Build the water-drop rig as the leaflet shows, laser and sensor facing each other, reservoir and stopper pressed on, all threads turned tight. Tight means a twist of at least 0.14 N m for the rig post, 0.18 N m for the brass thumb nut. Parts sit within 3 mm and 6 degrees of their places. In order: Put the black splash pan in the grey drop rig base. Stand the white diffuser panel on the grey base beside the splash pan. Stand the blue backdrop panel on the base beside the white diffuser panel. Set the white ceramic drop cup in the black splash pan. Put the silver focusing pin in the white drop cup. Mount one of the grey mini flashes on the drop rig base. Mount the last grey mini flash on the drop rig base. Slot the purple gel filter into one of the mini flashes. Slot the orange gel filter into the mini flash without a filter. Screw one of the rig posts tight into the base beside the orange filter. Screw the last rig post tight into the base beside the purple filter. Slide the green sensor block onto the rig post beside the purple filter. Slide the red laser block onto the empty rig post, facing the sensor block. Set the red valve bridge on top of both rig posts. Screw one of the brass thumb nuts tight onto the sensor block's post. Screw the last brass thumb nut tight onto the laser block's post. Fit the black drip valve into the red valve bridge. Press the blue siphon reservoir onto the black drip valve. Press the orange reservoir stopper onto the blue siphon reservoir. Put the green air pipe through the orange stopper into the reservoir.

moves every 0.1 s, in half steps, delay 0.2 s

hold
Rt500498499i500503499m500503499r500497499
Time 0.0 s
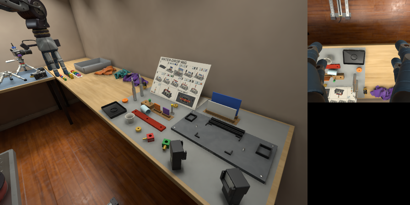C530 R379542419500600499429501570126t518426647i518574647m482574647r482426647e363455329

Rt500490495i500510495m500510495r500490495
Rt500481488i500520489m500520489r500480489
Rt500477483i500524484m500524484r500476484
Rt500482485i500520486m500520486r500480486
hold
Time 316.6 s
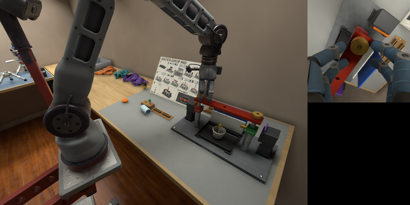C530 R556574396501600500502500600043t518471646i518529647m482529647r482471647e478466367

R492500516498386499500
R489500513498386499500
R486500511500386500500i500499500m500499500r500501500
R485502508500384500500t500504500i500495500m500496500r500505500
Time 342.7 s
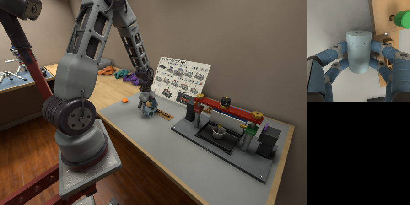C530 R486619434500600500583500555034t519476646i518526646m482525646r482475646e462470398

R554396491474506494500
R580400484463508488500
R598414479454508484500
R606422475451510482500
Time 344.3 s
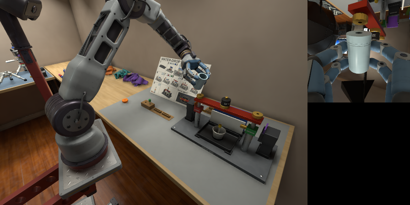C530 R555554397524537410595508529034t519476646i518526646m482525646r482475646e482481398

R572502413458500481500
R548532444470500487500
R521550475
R504538496496498498500
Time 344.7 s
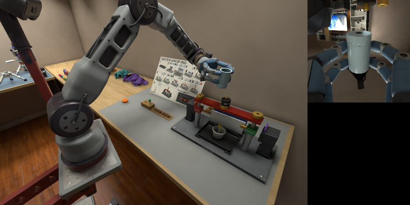C530 R570548379526505404596502526034t519476646i518526646m482525646r482475646e494489395

hold
R500504500
hold
hold
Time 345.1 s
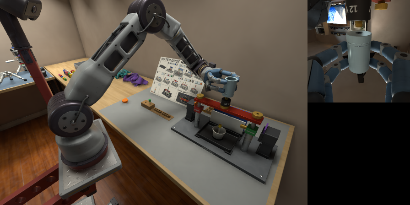C530 R572555378527502404596502527034t519476646i518526646m482525646r482475646e496492396

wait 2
R500504500498498499500
R500510500498496499500
R500514500497494501500
R498512499
R498512499
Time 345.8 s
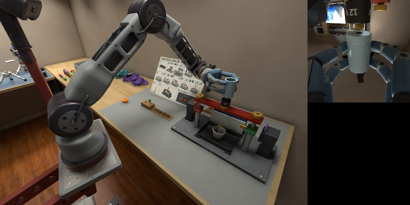C530 R572556378529501404596502529034t519476646i518526646m482525646r482475646e496492397

R500512500
R500516500
R500522500
R500526500
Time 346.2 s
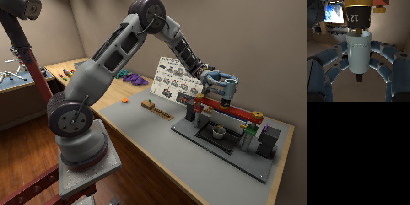C530 R572557378530500405595502530034t518476646i518526646m482525646r482475646e496493397

R500530500
R502502501500500500500
R502494501
R498488499500500500500
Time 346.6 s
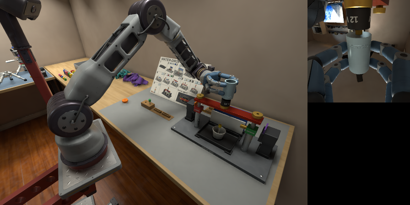C530 R572559378530500405595502530034t518476646i518526646m482525646r482475646e497494397

hold
hold
hold
R500496500
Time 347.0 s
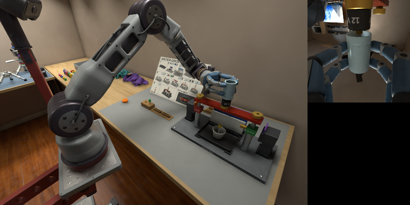C530 R572557378530500405595502530034t518476646i518526646m482525646r482475646e496493397

R500492500
R500492500
hold
hold
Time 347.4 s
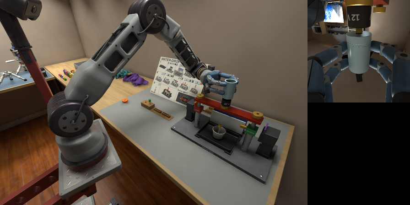C530 R572556378530500405595502530034t518476646i518526646m482525646r482475646e496492397

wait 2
R500502500499496502500
R500504500
R499508502
R500512500500498500500
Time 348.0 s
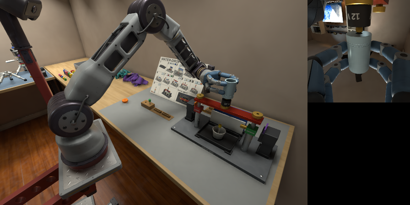C530 R572556378531500405595503531034t518476646i518526646m482525646r482475646e496492397

R500512500
R500510500
R500512500
R500512500
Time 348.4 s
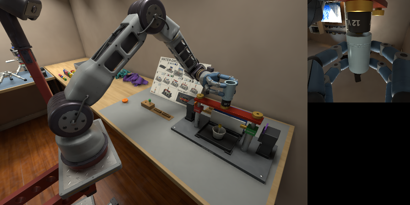C530 R572559378532500405595503532034t518476646i518526646m482525646r482475646e496493397

R500514500
R500518500
R500524500
R500524500
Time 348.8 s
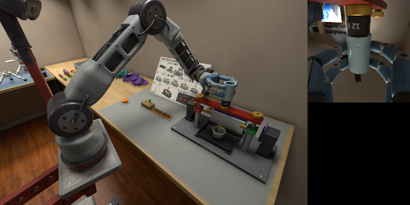C530 R572559378532499405595502532034t518476646i518526646m482525646r482475646e497493398

hold
hold
R500512500t501523491i500466486m500466485r500534485
R500502500t500507498i500489497m500489497r500511497
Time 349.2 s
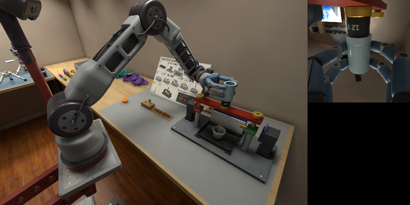C530 R572560378532499405595502532034t518476646i518526646m482525646r482475646e497494398

R498500499t500499500i500500501m500500501r500500501
Ri500501500m500501500r500499500
Rt500499500
Ri500500499m500500499r500500499
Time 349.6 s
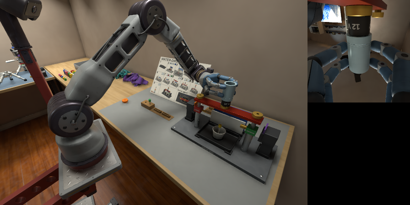C530 R572559378532500405595503532039t518474646i518529647m482528647r482473647e496493398

Rt500497500i500502500m500502500r500497500
Rt500492500i500506500m500507500r500492500
Ri500507500m500508500r500492500
Ri500505500m500506500
R502494501i500502500m500502500r500498500
R500472500
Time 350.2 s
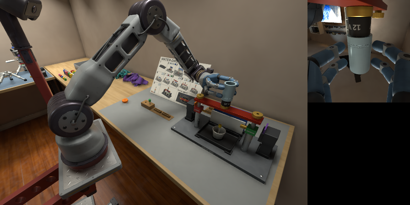C530 R572560378532500405595503532052t518467646i518534647m482534647r482466646e496493397

R500444500
R500422500
R496418503502500501500t501501501i500498500m500498500r500501500
R470438521509500504500t501503500i500495499m500494499r500505499
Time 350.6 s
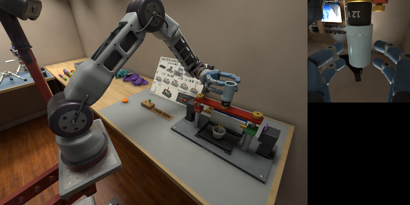C530 R572552378532500405595503532054t518466646i518535647m482535647r482465646e493488395

R443468543516500508500t500510498i500484497m500484497r500516497
R420506561524500510500t500502500i500497500m500497500r500503500
R410534569530500513500t500498501i500503501m500504501r500497501
R402548574530500515500
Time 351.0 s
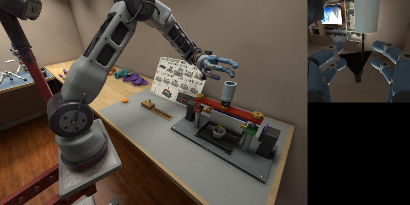C530 R564541384532509406594504533039t518471645i518527645m482526645r482473645e483479395

R401550573530500515500
R401552573531500513500m500502500
R402550574533500514500
R402552574532500516500
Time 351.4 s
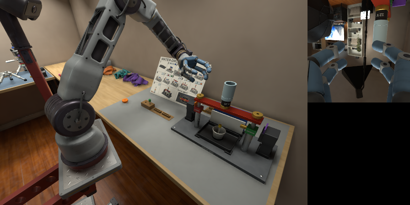C530 R543552399531532410594506534049t519467647i518532647m482533647r482468646e472475399

R402552574532500516500
R402552574533498514500
R403550572533498514500
R402550572533498514500
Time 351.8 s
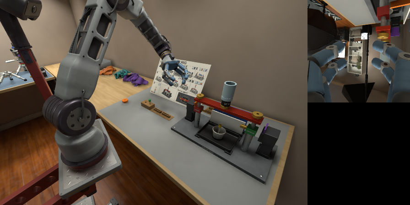C530 R523563415527554420593508537049t519467647i518533647m482533647r482467646e462472401

R403550572533500514500
R402552574533498514500
R402554574533498514500
R402552572533498514500
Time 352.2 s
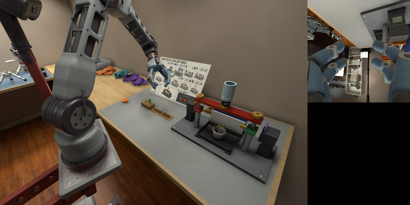C530 R502574431522573436591507540049t519467647i518533647m482533647r482467646e454471403

R403552572533498514500
R403552572533496514500
R402552574533496514500
R403552572533498514500
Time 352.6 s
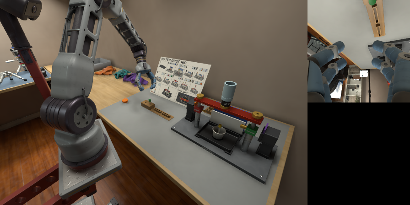C530 R481585446516588454590507544049t519467647i518533647m482533647r482467646e447470405

R403552572532498512500
R403552572532498512500
R403554572534496513500
R404558571534496513500
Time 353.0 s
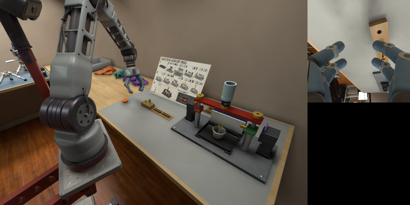C530 R460596462509597475588504547049t519467647i518533647m482533647r482467646e440472409

R411560565532496512500
R441558546521498508500
R472552524511500505500
R491536509505500503500
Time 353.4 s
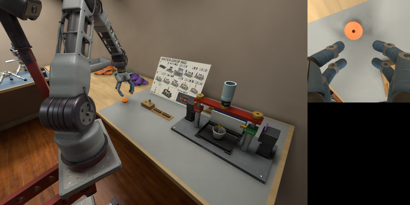C530 R441608476501600497587500550049t519467647i518533647m482533647r482467646e434476415

R497516501
hold
hold
R502500501
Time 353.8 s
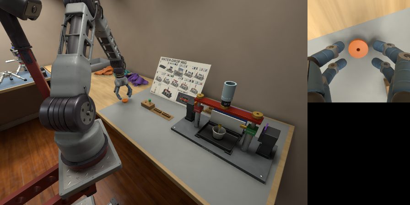C530 R439614478500600500587500550049t519467647i518533647m482533647r482467646e434478418

hold
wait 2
R501514498
R500528496
R500534496
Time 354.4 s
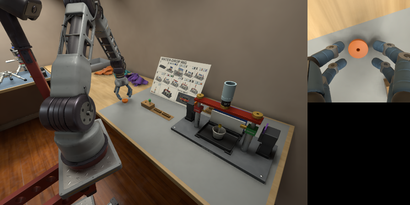C530 R439614478500600500587500550049t519467647i518533647m482533647r482467646e434478418

R501530498t500502500i500498500m500498500r500502500
R502520501t500506500i500495500m500494500r500505500
R500510500t500509500i500491500m500491500r500508500
R500504500t500511500i500489500m500489500r500511500
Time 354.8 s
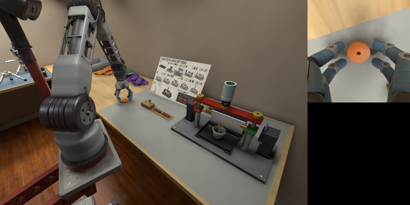C530 R439621478500600500587500550048t519468647i518532647m482533647r482468646e434481422

Rt500511500i500488500m500488500r500512500
Rt500511500i500488500m500488500r500512500
Rt500504498i500494498m500494498r500505498
Rt500512494i500482492m500481492r500518493
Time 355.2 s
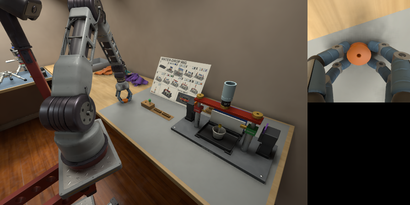C530 R439622478500600500587500550027t519479647i518522647m482523647r482478647e434482422

Rt500521489i500470484m500469484r500529485
Rt500524488i500467483m500467482r500533483
Rt499523489i500469485m500468484
R500496500m500469485
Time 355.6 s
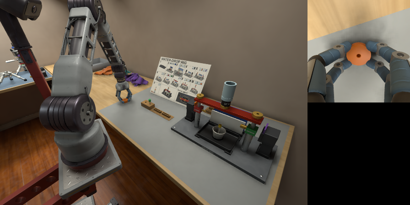C530 R439622478500600500587500550023t519481646i518520646m482520646r482479646e434482422

R500470500t498522490r500531485
R505440494500498500500
R534422472500490500500
R568422449498480499500
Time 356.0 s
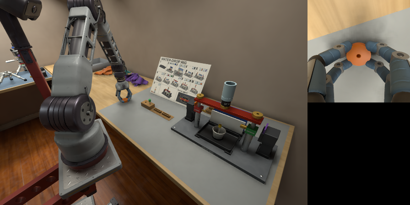C530 R439618478500600500587500550022t520481646i518519645m482520646r482480646e434478418

R589430433498474499500
R597440428498472499500
R598444424500472500500
R598444424500472500500
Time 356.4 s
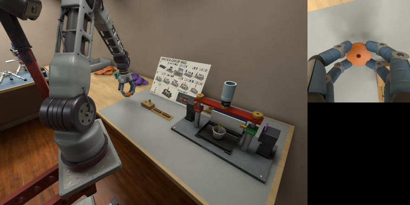C530 R453602467500600500579500562022t519481646i518519645m482520646r482480646e441468403

R600444425499472497500
R600444425497472496500
R599444427498472499500
R600444425498472499500
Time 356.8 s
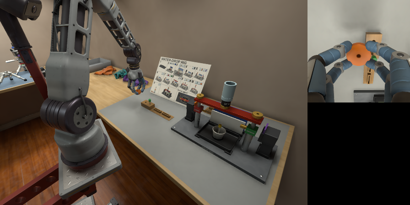C530 R474590451500600501564500577022t519481646i518519645m482520646r482480646e447461387

R600444425498472499500
R598444424498472499500
R599444427499472497500
R600444425497472496500
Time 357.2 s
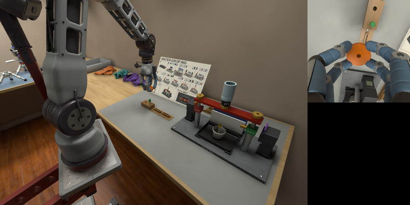C530 R495578435499600500547500588022t519481646i518519645m482520646r482480646e450457374

R600444425496472498500
R600444425498472499500
R599444427498472499500
R599444427498472499500
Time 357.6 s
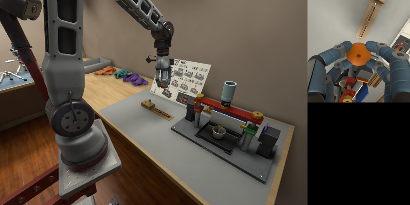C530 R516567419500600500529500596022t519481646i518519645m482520646r482480646e453456367

R599444427498472499500
R600444425499472497500
R600444425499472497500
R599444427498472499500
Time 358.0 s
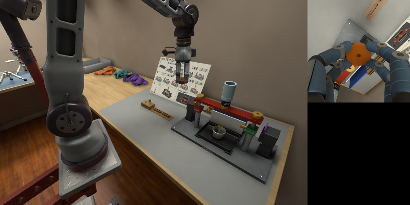C530 R537555404500600500509500600022t519481646i518519645m482520646r482480646e459457363

R598444426498472499500
R598448426498472499500i501470485m501470485r501531484
R597462428498474499500i501470485m501470485r501531484
R589484433498476499500i501470485m501470485r501531484
